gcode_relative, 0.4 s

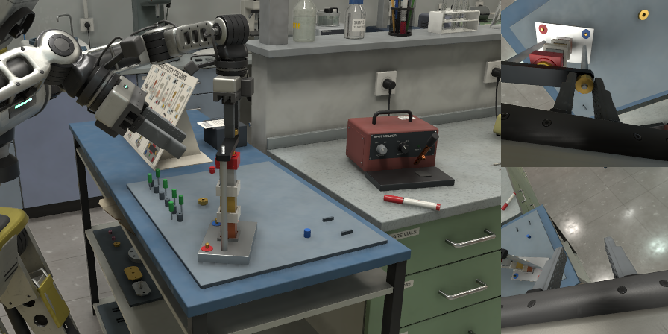R 459 -243 343, 77 14 -62, 18 -98 0, 55. L 505 123 256, 0 0 -100, 17 98 0, 24. Base. Camera 627 -1059 607, -6 94 -34, 100 7 0

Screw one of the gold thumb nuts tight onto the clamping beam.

T2 G91 G1 X0.1 Y0.0 Z0.0 A0.0 B0.0 C-26.4 S17.0
